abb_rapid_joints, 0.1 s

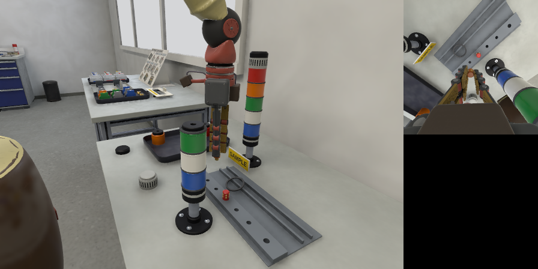R joints 26 17 34 91 0 38 37, 528 -245 148, 0 0 -100, -89 -45 0, 15. Torso joints 212. Camera 93 -549 405, 71 58 -39, 63 -77 1
MoveAbsJ [26.4,16.6,33.9,91.4,0.3,37.9,36.7], vmax, fine, tool0;
g_MoveTo 15.3;
Set_torso [211.7];

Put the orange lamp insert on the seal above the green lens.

MoveAbsJ [26.9,12.1,31.3,93.0,0.3,44.0,36.3], vmax, fine, tool0;
g_MoveTo 0.0;
